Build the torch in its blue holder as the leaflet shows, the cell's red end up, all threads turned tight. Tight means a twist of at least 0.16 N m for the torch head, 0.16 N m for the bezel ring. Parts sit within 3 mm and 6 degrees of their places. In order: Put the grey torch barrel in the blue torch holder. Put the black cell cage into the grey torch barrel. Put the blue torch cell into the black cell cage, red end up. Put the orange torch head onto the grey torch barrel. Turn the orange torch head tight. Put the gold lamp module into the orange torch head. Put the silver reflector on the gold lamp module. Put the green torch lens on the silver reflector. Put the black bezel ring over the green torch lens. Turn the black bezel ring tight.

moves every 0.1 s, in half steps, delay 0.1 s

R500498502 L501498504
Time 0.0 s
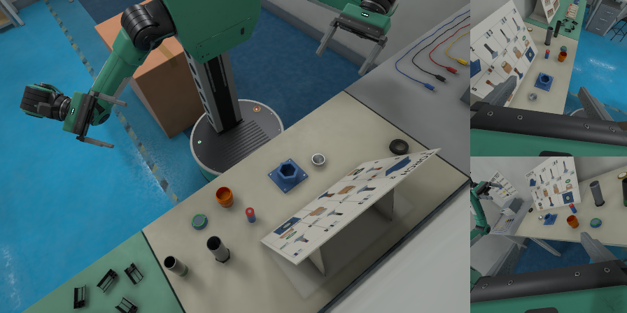C557 R396648374590539481464544418110e329697442 L545633395443558442427497569110e597665491

B503496500
B511486500
B521473500
B528463501
B530461501
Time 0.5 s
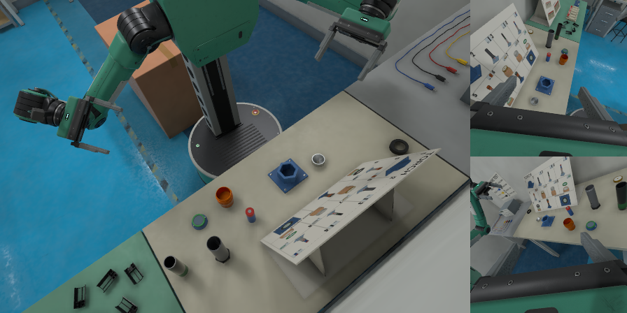C557 R392648363590539481464544418110e324697431 L541634384443558442427497569110e592665480

B527466500
B519476500
hold
R505492513
hold
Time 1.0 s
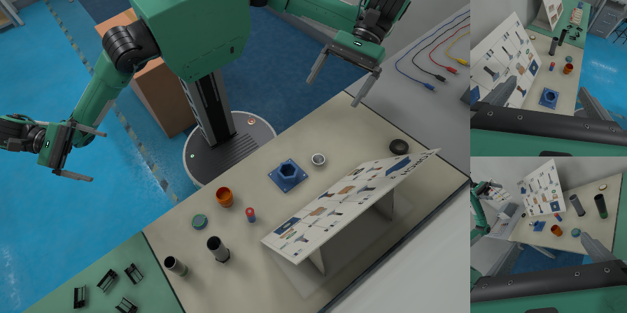C557 R387648351590539481464544418110e320697418 L536633372443558442427497569110e588665468

hold
L496502493
hold
hold
hold
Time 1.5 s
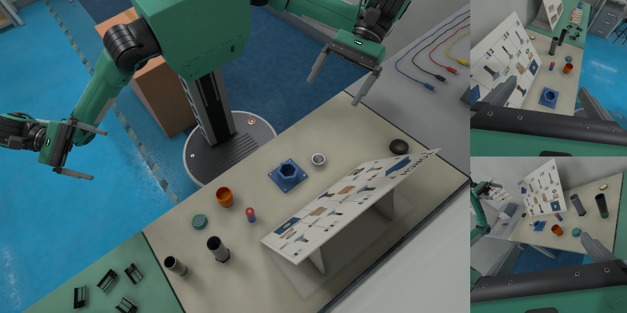C557 R387648351590539481464544418110e320697418 L536634371443558442427497569110e588665468

hold
hold
hold
R505500497498504498500 L503504505502496498500
R512502489498510498500 L506514511502490498495
R524508479495518497500 L512528518505482495500
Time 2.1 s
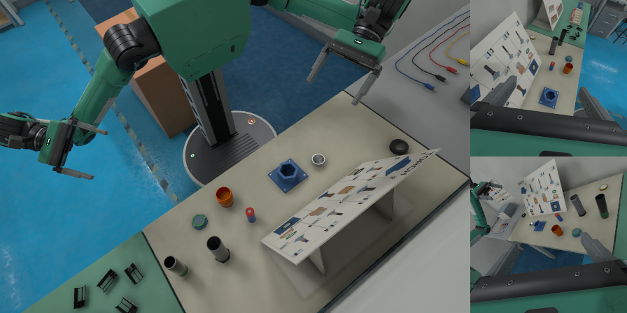C557 R388648350590538479463543418110e320697419 L536634372445559441426497567108e588665469

R534512468491526496495 L517540521507474493496
R545516458489534496500 L517548525511470492500
R552516453489538496497 L518556527513466491496
R559516449489538498500 L520558527513464491500
R565514450488536500496 L520558527513464493496
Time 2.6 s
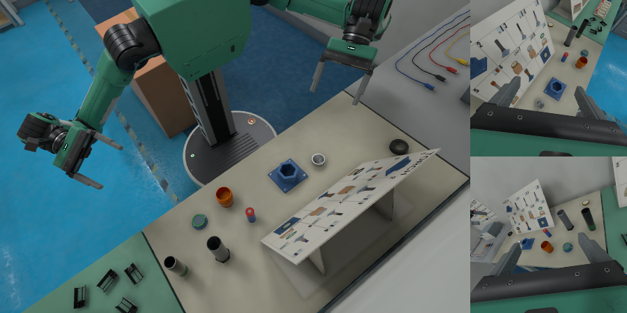C557 R399652340582533454443539428102e324702420 L540646377465567435411498546097e591667480

R576508454491532506500 L520560527515466493500
R586502462496528511496e497464417 L518560527515466493496
R594494473502518518500 L518558527515464495500
R595486487509508523497 L518558527514464497496
R582480500513498524500 L516554527514468497500
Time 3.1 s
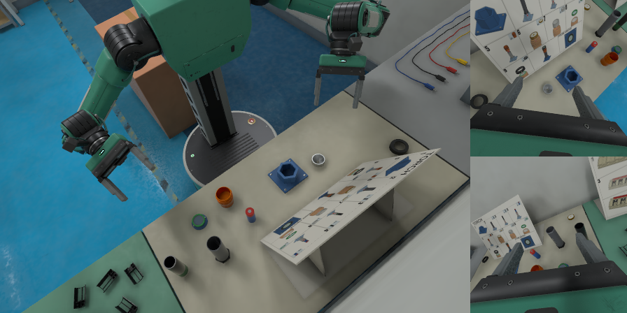C557 R421654330566539436425530441091e322688397 L545662384489577437401498515085e592669486

R568478511515490523500e482350391 L513552526514470497496
R552480516517488523500e488354413 L511544524512472498500
R540482514517490521500e513402426 L510540520510476500500
R533484512516490517500e548474433 L510538520510478500500
R537490511516490519495e579512425 L510544520512474500496
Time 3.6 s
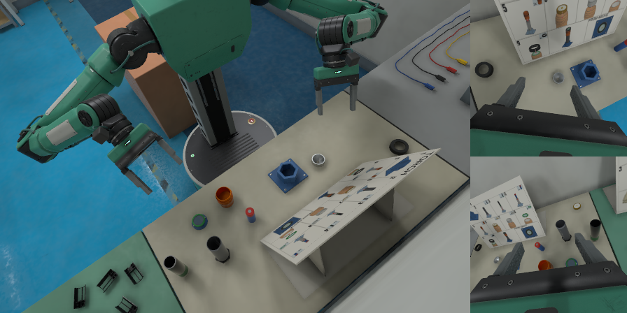C557 R436649332560559447424522439091e325662374 L548675390505583445401499490081e591672488

R545498509519490523500 L511550522513470502500
R548510505518492529495 L511554524515468503496
R544526497519498531500 L513552526513468503500
R534550485516504529496 L508542521511474502500
R521570475513512526500 L505526515506484501500
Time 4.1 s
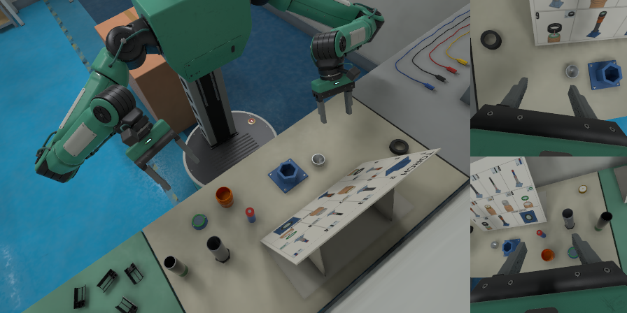C557 R447653332546579461423514438077e348664357 L551688395516589458407499464073e590676489

R509584465511518524496 L502512508504492501500
R502590461508522521500 L501506506502496502500
R496590462506522517500
R493582465505522513500 L500500502500498500500
R492562473502518508497
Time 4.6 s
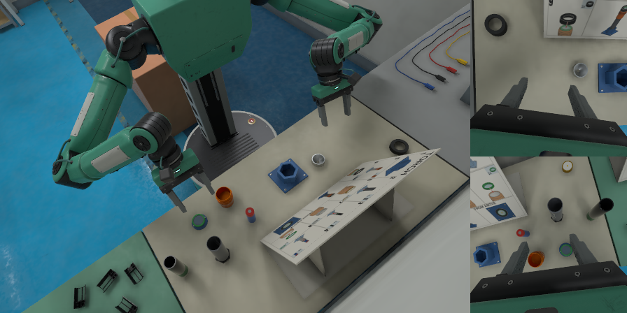C557 R449675323524589462412503452073e355670356 L552692396517591462409500458073e589677489

R495540485501510504500
R496520493500506502500
R498508498
R500504500
hold
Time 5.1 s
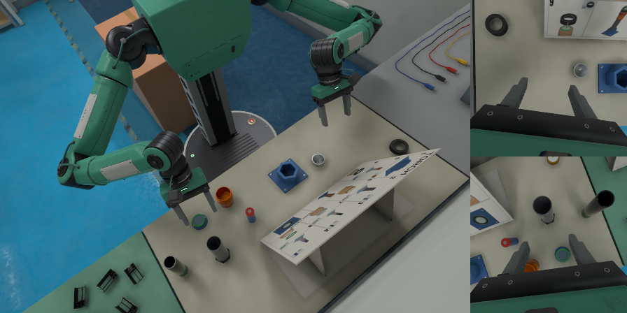C557 R448683319518591462409500459070e355672357 L552692396518591462409500457073e589677489

hold
R498496502
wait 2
L498498502
R499496504 L499496504
hold
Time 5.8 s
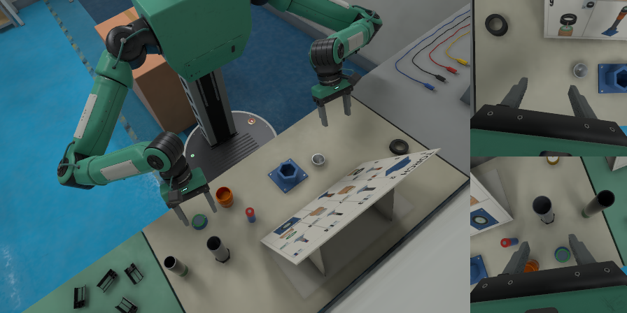C557 R448683319518591461409501459070e355672357 L552692396518591462409500458073e589677489

hold
hold
R505504493500500502500
R509512484500500502496
R516522468
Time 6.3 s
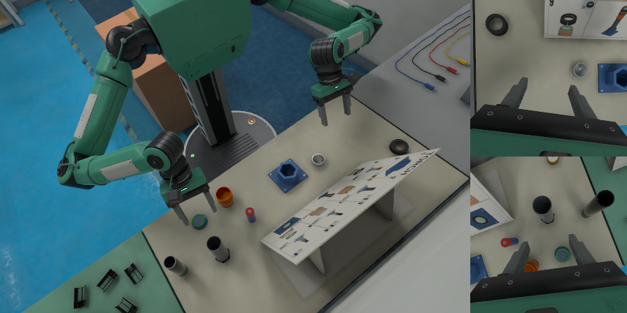C557 R449684318517591462409500459070e357672357 L551691397518591462409500458073e589677489

R522528459500500500496
R523530454
R520526459
R517522462498500498500
R515520464498500498497
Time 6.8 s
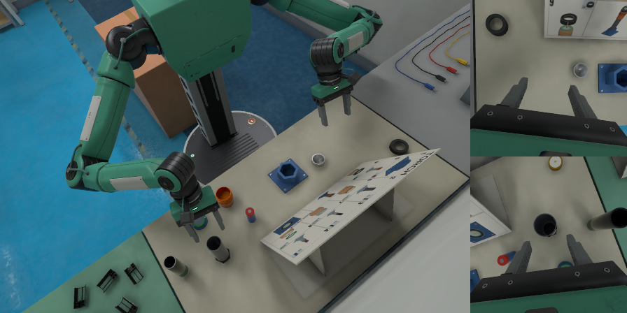C557 R454691307517591462409500459063e362674355 L552691397518591462409500458073e589677489

R512516471
R510512478
R506508489
R501504496
R500502500
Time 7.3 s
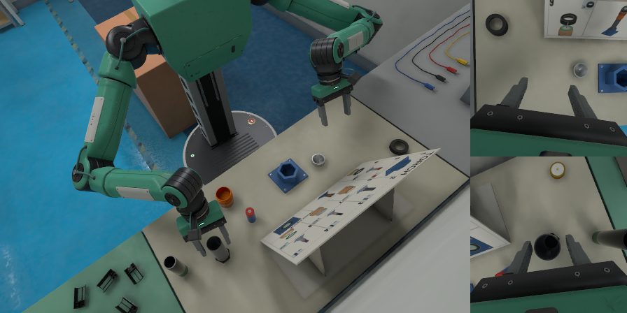C557 R457695301517591462409500459060e365675355 L552691397518591462409500458073e589677489

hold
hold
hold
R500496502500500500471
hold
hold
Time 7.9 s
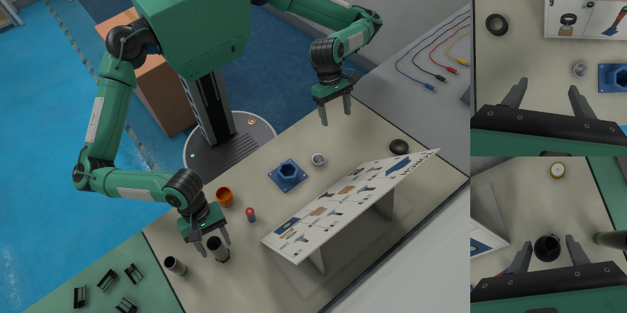C557 R457696301517591462409500459041e365675355 L552691397518591462409500458073e589677489

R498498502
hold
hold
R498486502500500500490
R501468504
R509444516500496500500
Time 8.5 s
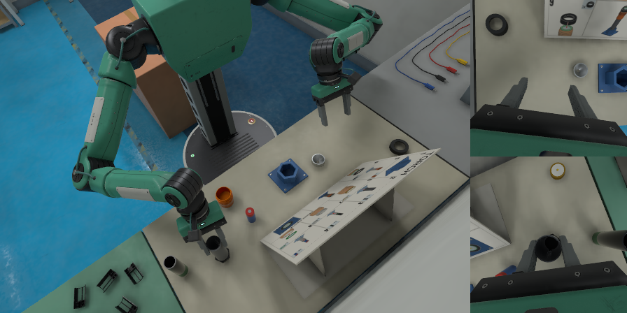C557 R457693301517591462409500459040e366674354 L552691397518591462409500458073e589677489

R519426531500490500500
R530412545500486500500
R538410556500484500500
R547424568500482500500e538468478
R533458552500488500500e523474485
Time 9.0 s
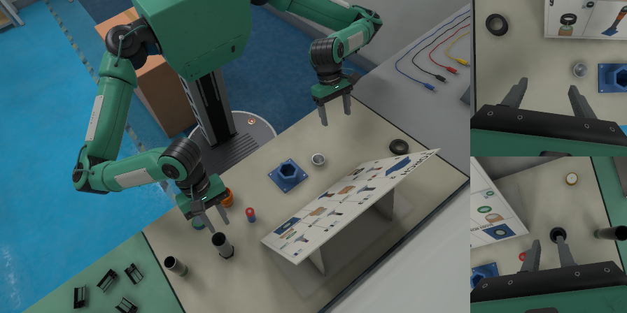C557 R465673313522591464414500448029e373667349 L552691397518591462409500458073e589677489

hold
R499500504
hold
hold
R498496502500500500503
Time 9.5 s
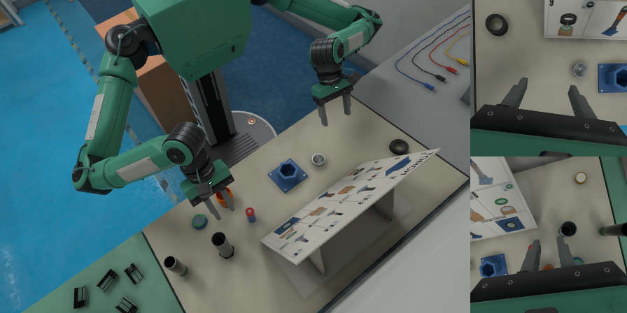C557 R467671316523591464416500447029e373666349 L552691397518591462409500458073e589677489

R498490502
R495484503500502500508e497482495
R483490508500504500500e485486499
R470506514500506500514e469498506
R455530519500508500500e455512517
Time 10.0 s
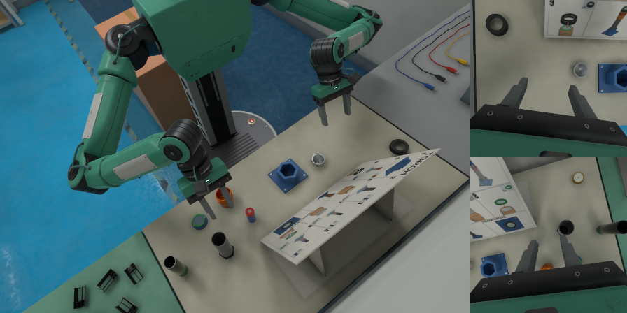C557 R464670317522591464414500449054e370663349 L552691397518591462409500458073e589677489

R447546519500510500512
R449552519500510500500
R458548517500510500500
R472532512
R485518507500504500503
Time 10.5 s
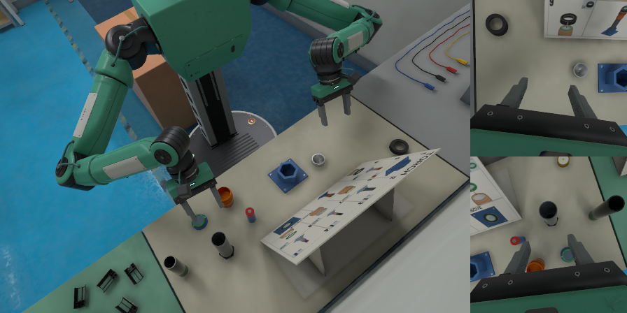C557 R453682321519590462410500456066e357667355 L552691397518591462409500458073e589677489

R493508504
R496504503
hold
R498500502
hold
hold
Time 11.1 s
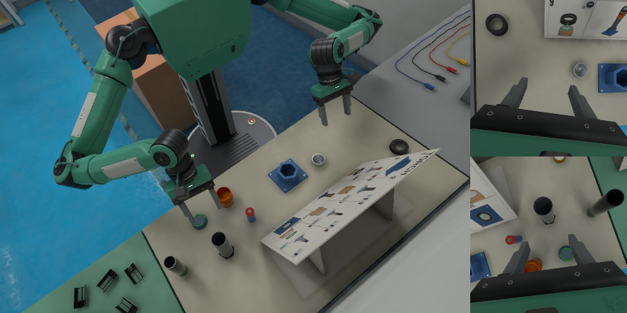C557 R452684321519591462410500456069e356668355 L552691397518591462409500458073e589677489

R503504495
R509510486500500500496
R516520470
R520526459500500500494
R520530457
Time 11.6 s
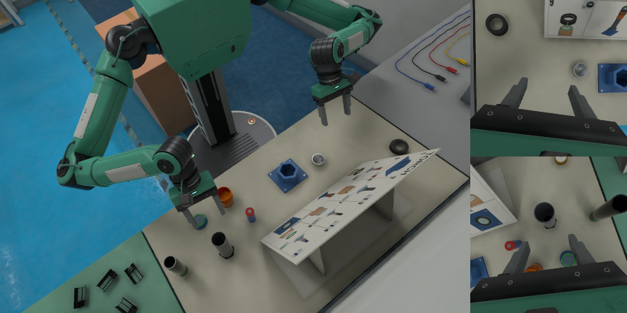C557 R455688315518591462410500456069e359669355 L552691397518591462409500458073e589677489

R519526461
R515522462
R516518466498500500496
R513516473
R510512480
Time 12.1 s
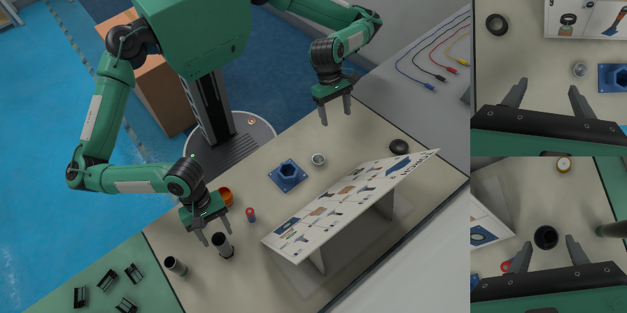C557 R459694306518591462410499456059e364671353 L552691397518591462409500458073e589677489

R506508489500500498500
R503504495
hold
hold
hold
R498498502500500500471
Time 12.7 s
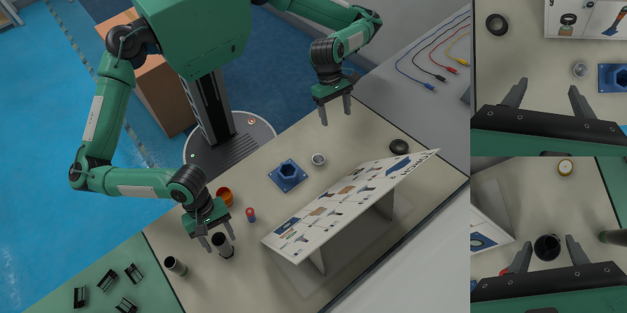C557 R460696304519591462410500456059e365672353 L552691397518591462409500458073e589677489

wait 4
R500498502500500500491
hold
hold
R498486502
R501472504500498500500
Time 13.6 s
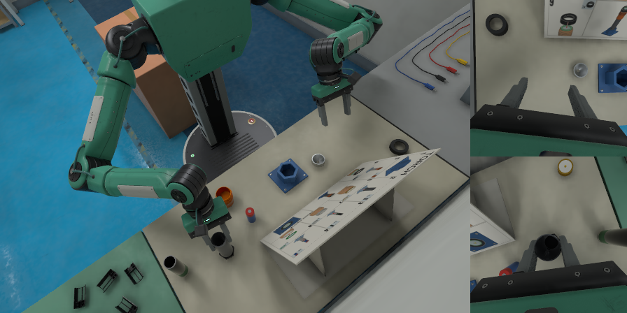C557 R460696304518591462410500456038e365672353 L552691397518591462409500458073e589677489

R507448513500494500500
R515428525500488500500
R524414540500482500500
R532412549498478500500
R541422563498474500500
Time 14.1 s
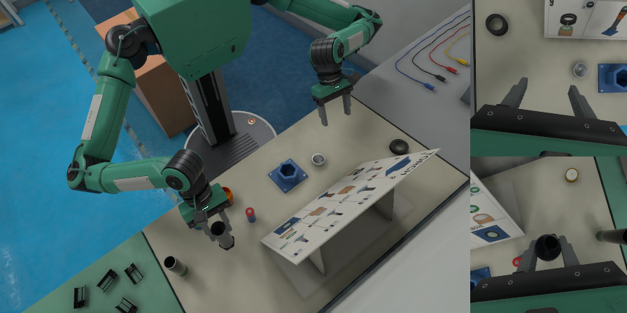C557 R464680310522591464415500448038e369666350 L552691397518591462409500458073e589677489

R548440576500474500500
R554466585500474500500
R559488590500474500500
R562504592500474500500
R560514592502476500500
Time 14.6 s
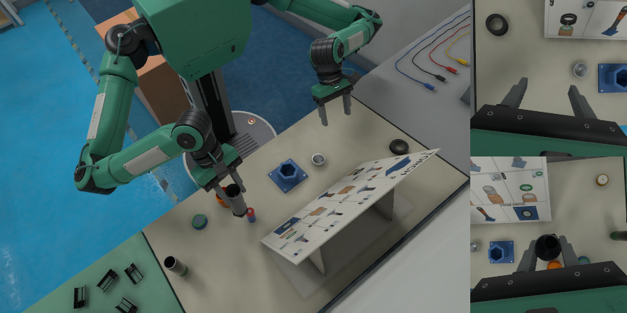C557 R477670330530590469429499429038e381664347 L552691397518591462409500458073e589677489

R558522592502476500500
R558526592500476500500
R557528590500476500500
R557530588500478500500
R551530581500478498500
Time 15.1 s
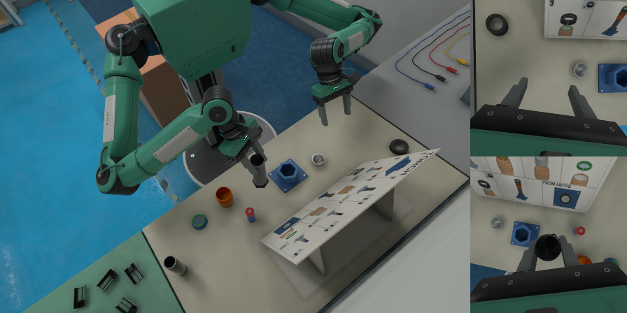C557 R491675352535591476444499417038e391669348 L552691397518591462409500458073e589677489

R545528570500482498500
R531522551502486500500
R516512529502492500500
R507504515
R502500508500498500500
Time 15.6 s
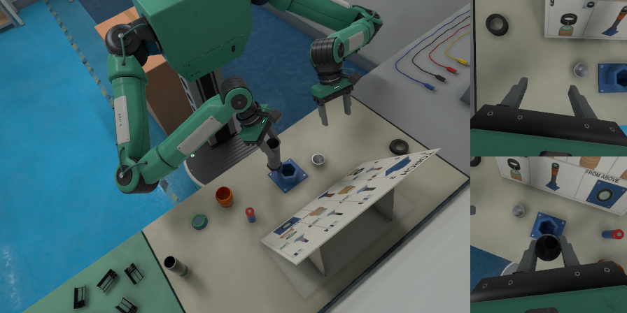C557 R501682367538591482457500410038e401673350 L552691397518591462409500458073e589677489

R501498504
hold
hold
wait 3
R496498501
hold
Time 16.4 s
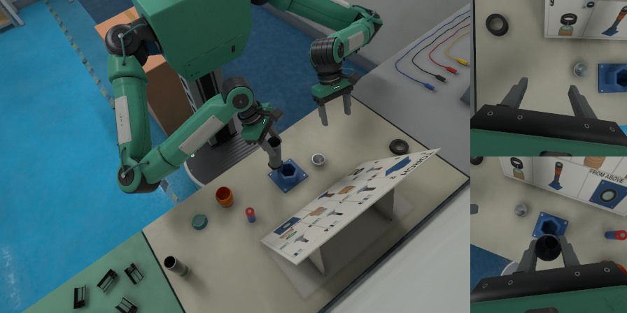C557 R502682368538591482458500409038e402673350 L552691397518591462409500458073e589677489

R496500501
hold
hold
R506498499
R517500494
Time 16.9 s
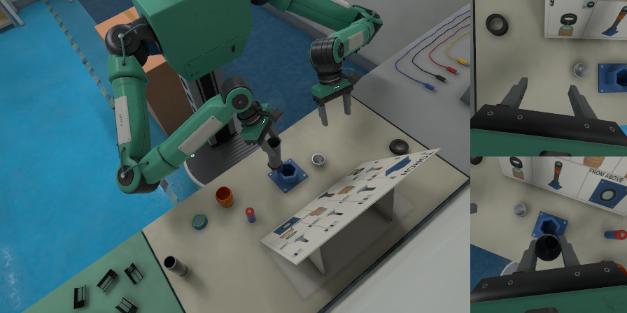C557 R502682368538591482458500409038e402673350 L552691397518591462409500458073e589677489

R530504488
R538506484
R534506487500500498500
R523504491
R509502496
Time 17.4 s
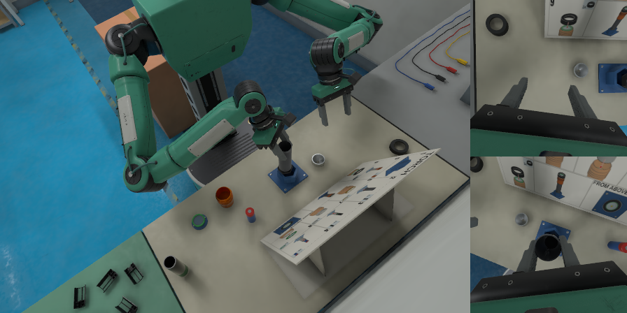C557 R510684365538591482458500409038e407673350 L552691397518591462409500458073e589677489

R502504500
R498508500
R498512500
R498512500
R498512502
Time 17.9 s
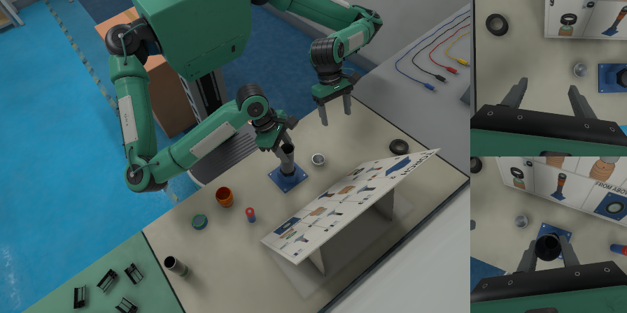C557 R511686364539590482457500410038e408674351 L552691397518591462409500458073e589677489

hold
hold
R496498501
hold
R498500500
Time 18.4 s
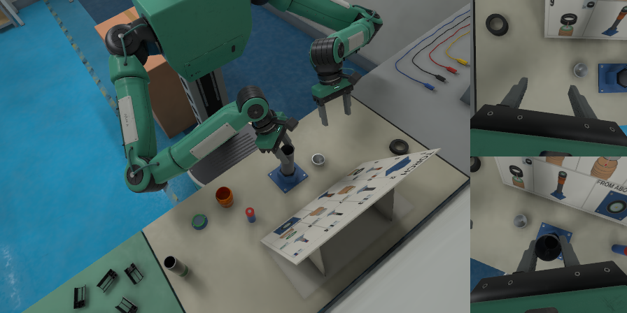C557 R511688364539590482457500409038e407675351 L552691397518591462409500458073e589677489

R498510502
R498520502e497516507
R496524501e496520509
R496522501
R498516500
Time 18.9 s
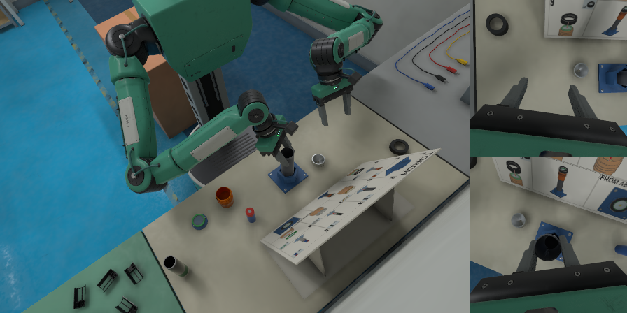C557 R511692364539590482458500409038e406678352 L552691397518591462409500458073e589677489

R498510502
R498504502
hold
hold
R498502500500500500521
hold
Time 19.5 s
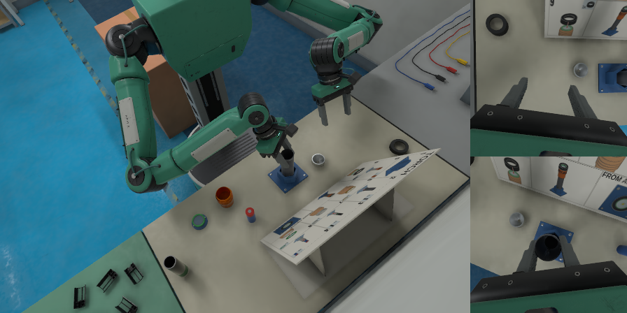C557 R511694364539590482458500409038e406679353 L552691397518591462409500458073e589677489

hold
hold
hold
hold
R498484502
R496468501500502500500
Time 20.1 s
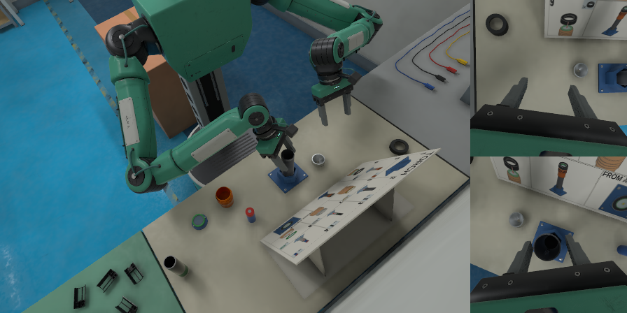C557 R511694364539590482458500409059e405679353 L552691397518591462409500458073e589677489

R496444501500504500500
R489430496500506500500
R472432483500510500500
R448446466500516502500
R425462452500522502500e436456476
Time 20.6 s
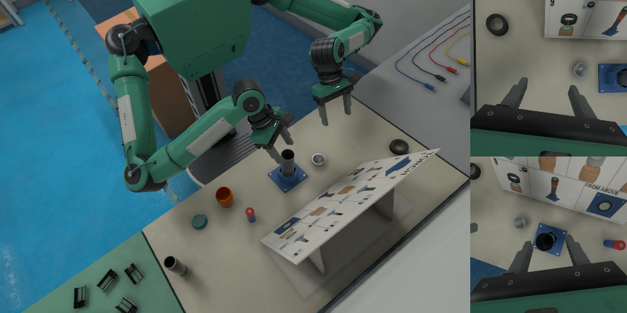C557 R505679361537591479450500413059e405671349 L552691397518591462409499458073e589677489

R411470443500526502500e416456478
R404480438502528502500e410472490
R404488438502528502503
R404496438500528502500
R404498438500528502500
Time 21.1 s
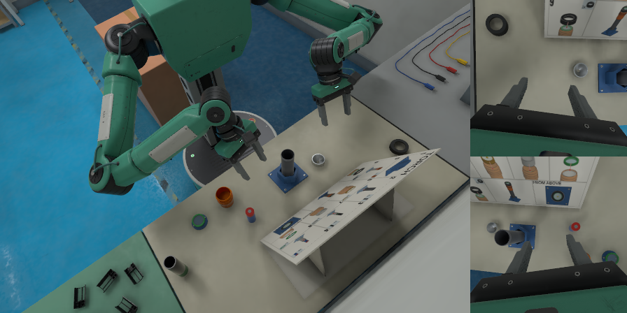C557 R484674346530591472433500426062e387665346 L552691397518591462409500458073e589677489

R402500438500528500500
R401502436500528500500
R404504438502526502500
R404506438502528502500
R404510438500528502500
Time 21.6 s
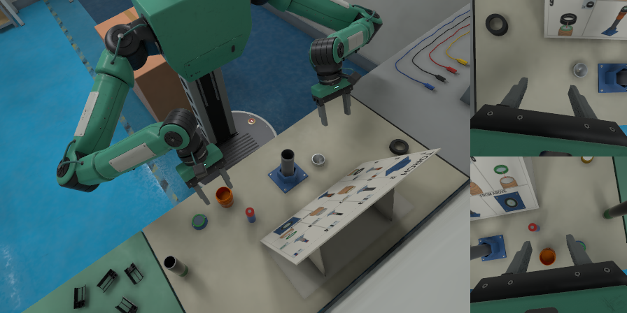C557 R457676327521592467415501447062e360662351 L552691397518591462409500458073e589677489

R404512438500528502500
R404516440500528502500
R406520442500528500500
R413522444500526500500
R423522452500522500503
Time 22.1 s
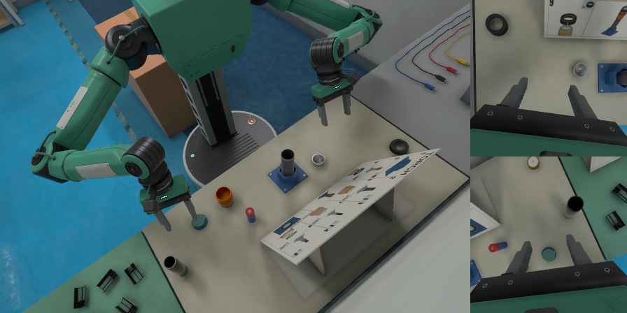C557 R433681311512592463405500470062e342658359 L551691397518591462409500458073e589677489

R446516466500516500500
R468510482500510500500
R484504493
R493500497500502502500
hold
